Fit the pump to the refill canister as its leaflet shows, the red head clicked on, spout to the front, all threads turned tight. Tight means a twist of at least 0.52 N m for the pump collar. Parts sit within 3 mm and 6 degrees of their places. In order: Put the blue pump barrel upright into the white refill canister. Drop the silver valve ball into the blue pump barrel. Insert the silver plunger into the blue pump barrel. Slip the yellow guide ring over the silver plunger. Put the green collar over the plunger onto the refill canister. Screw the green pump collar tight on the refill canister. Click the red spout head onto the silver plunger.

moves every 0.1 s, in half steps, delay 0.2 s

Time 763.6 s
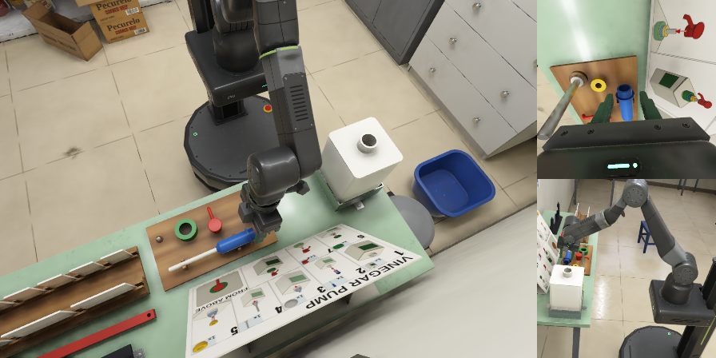C564 R496681300486597480541488409047e501564382

R500522502
R500512502
hold
hold
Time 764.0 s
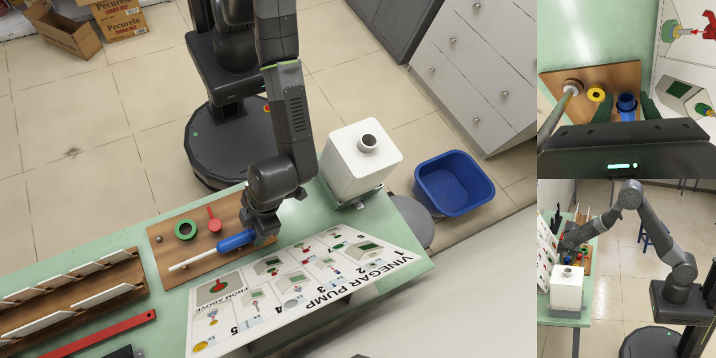C564 R496688300486597480541488409047e502567378

R502498502500500500460
R502500502500500500460
R500500502500500500460
R500498502500500500463
hold
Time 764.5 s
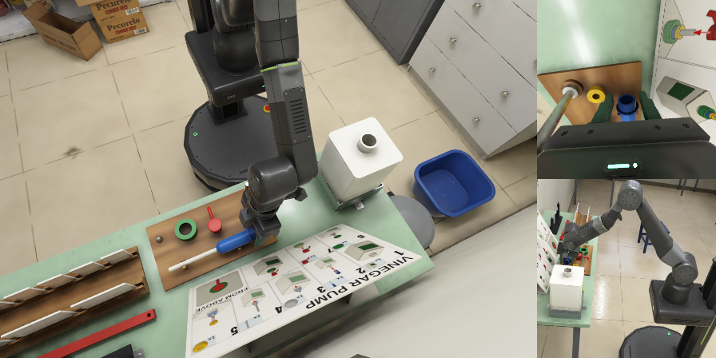C564 R496689300486597480541488409037e502568378

hold
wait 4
R500468502
R500436502
R502410502504504493500
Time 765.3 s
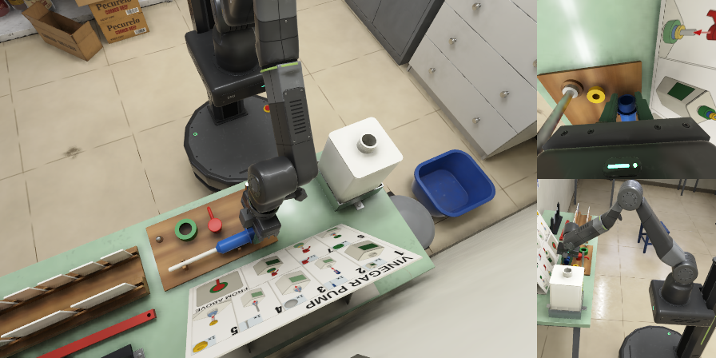C564 R496689300486597481541488409029e502568378

R503396503507510485500
R505398505509514477500
R508408508512516474500
R512414509513518470500
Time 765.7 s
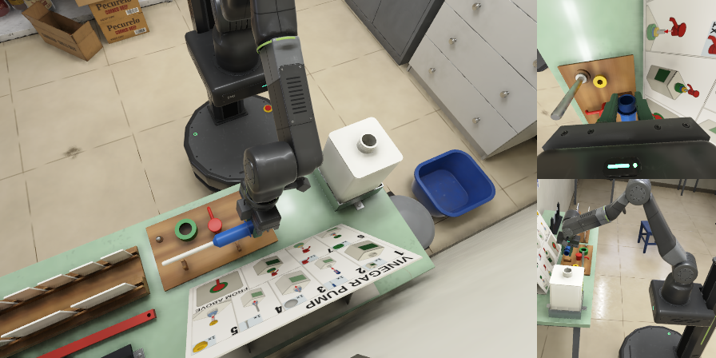C564 R496671300491598483537488408029e498560386

R515418507511520470500
R514418509509520469500
R518420510508518467500
R520420511506518466500
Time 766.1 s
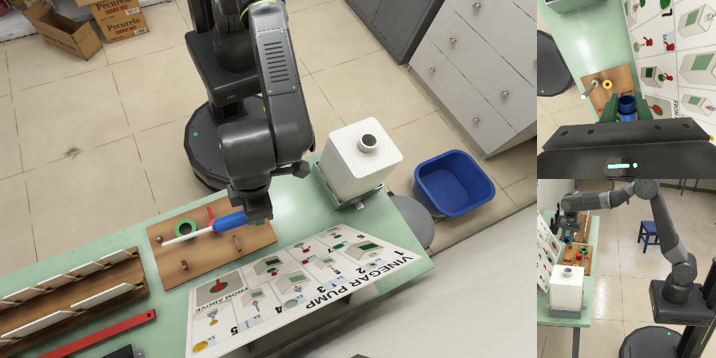C564 R499652302511599492521490403029e492555391

R524420514505518468500
R527420516505518468500
R531420517503520468500
R532422520501520467500
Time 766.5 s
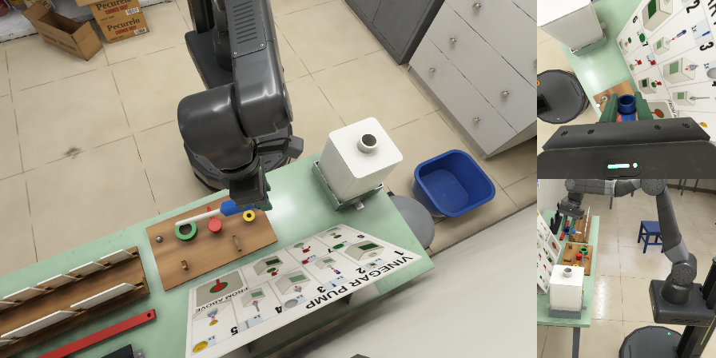C564 R503636304531595493506491401029e487550397

R536424523499518467500
R542428524497518467500
R546430525497518467500
R549434530497518469500
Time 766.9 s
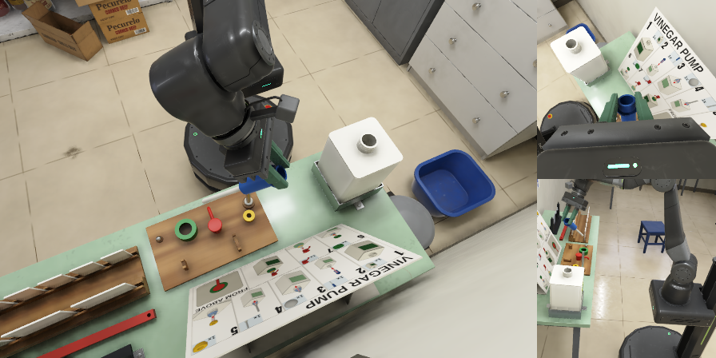C564 R510619307553584489489493401029e484545406

R552440532495518468500
R555446537493520468500
R559452538491520467500
R563458539489518469500
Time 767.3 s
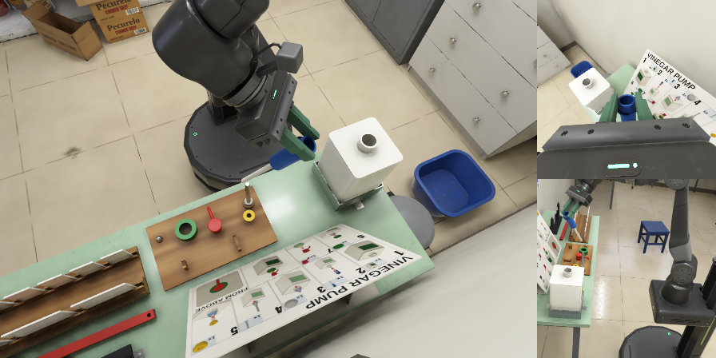C564 R522602314571566476472496404029e483540419

R562462541488518471500
R562464543488518471500
R564466543488518471500
R569466548488516473500
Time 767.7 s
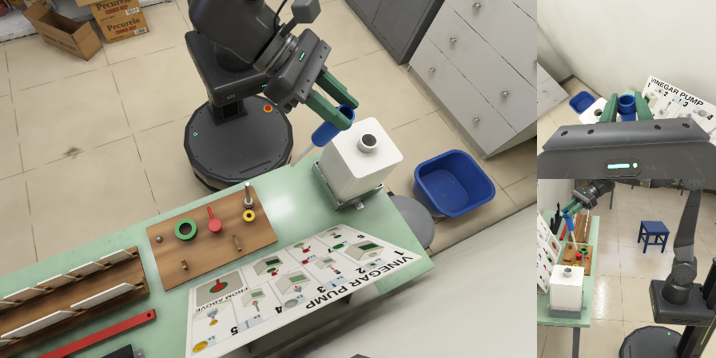C564 R535593322580545460457498410029e483537435

R576466554489514477500
R576472554491510486500
R569482550495504493500
R547496535
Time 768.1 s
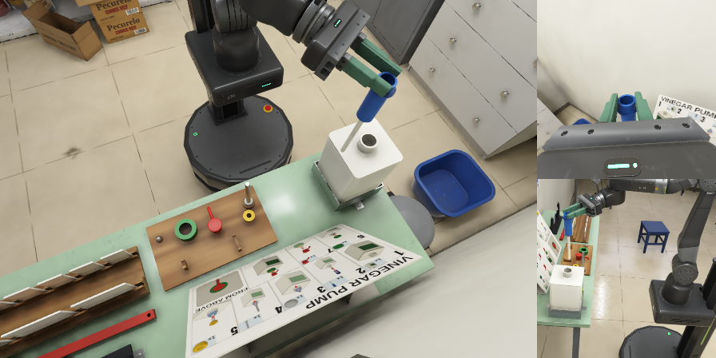C564 R549586331581526448446500416029e482535448

R524508520
R509510506
hold
hold
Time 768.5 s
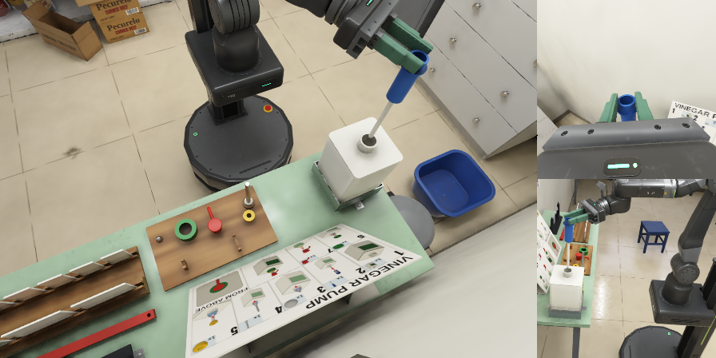C564 R562584340581521445443500418029e480535453

hold
hold
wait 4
R500524500
R498552500
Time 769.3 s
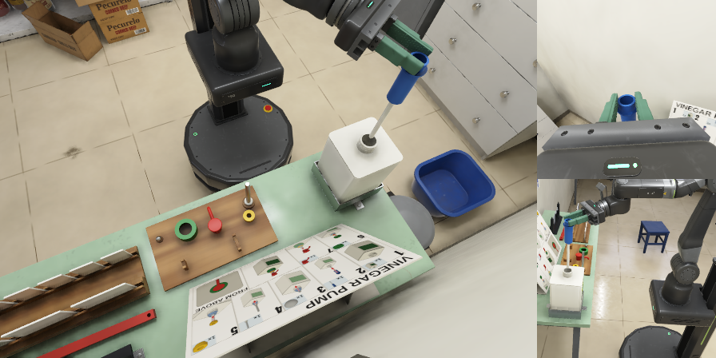C564 R562585340581521445444500417029e480535452

R498572498
R500582500
R500586500
R498582500
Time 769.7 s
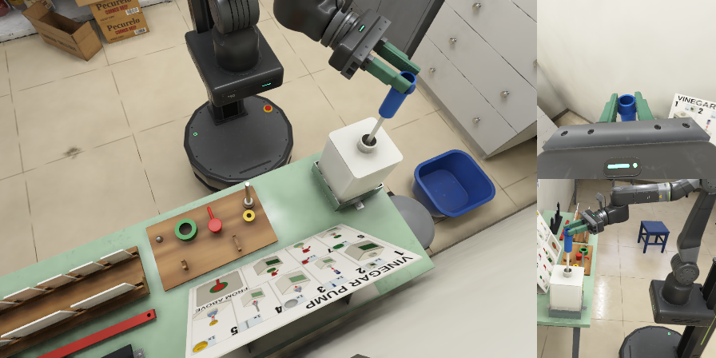C564 R562595340581521445443500418029e482535448

R500570502
R500556502
R500540502
R500530502
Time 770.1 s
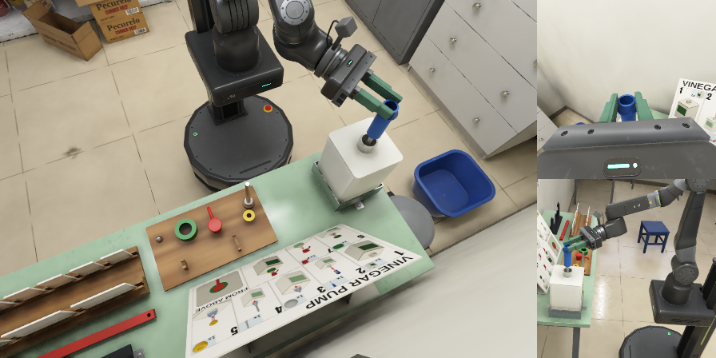C564 R562614340581521445443500418029e486536436

R500528502
R500532502
R498538502
R500544502
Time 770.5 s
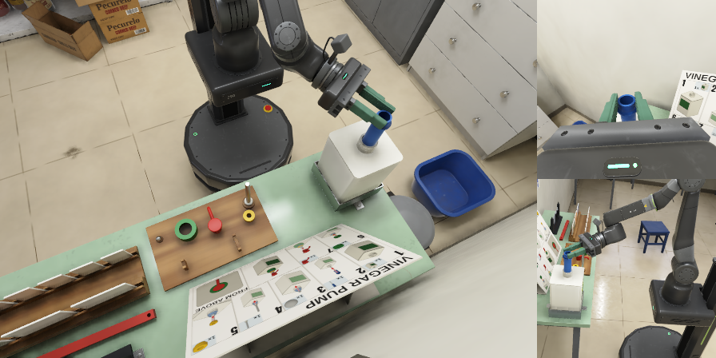C564 R562621340581521445444500417029e488538429

R500548500
R500546500
R500540502
R500530502
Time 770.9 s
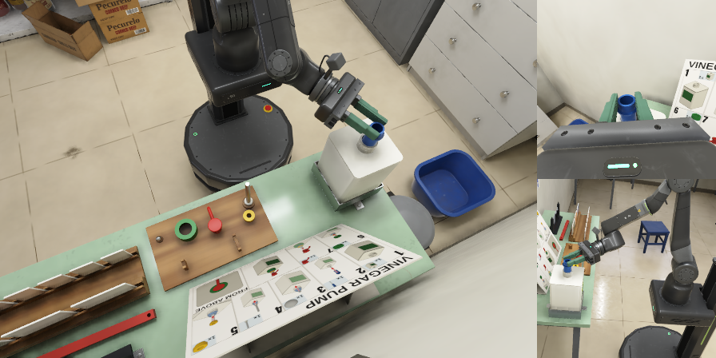C564 R562632340581521445443500418029e491540420

R500518502
R500510502
R500504502
hold
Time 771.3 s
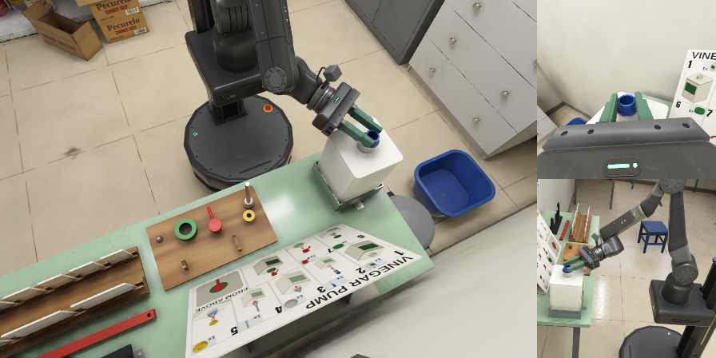C564 R562638340581521445443500418029e493543413

hold
R500500502500500500500
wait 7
R500498502500500500517
hold
hold
hold
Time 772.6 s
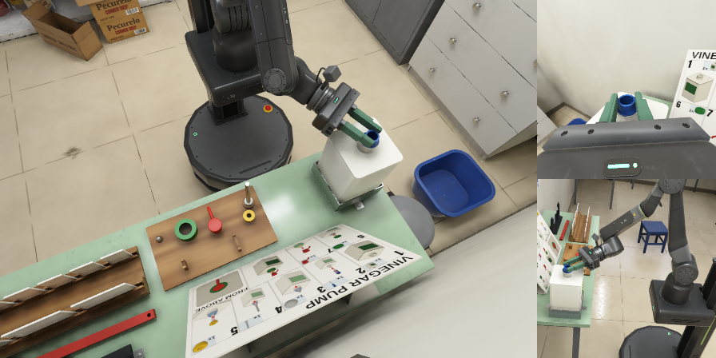C564 R562638340581520445443500418029e493543413

hold
hold
R476496517500500502500
R449492534502500502500
R423490540508504502500
